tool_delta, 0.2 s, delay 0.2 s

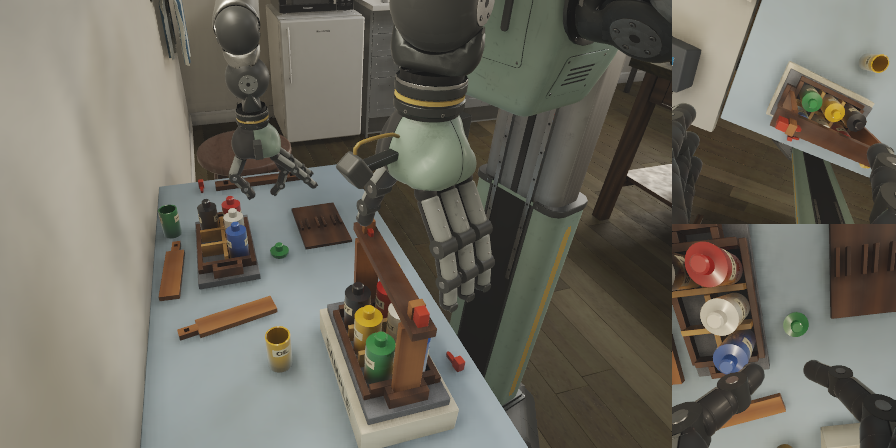R -149 487 824, 2 100 4, 97 -3 24, 30, tips 0 -25 145, 23 103 129, 0 23 146, -23 102 129. L 79 292 382, 0 100 -1, -58 0 81, 126, tips 0 76 145, 23 -74 147, 0 -74 147, -23 -74 147. Base. Camera 657, 0 57 82, 100 0 0

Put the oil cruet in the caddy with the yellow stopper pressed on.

R451607497499501453499t500500500i500500500m500500500 L501500500 B500500500
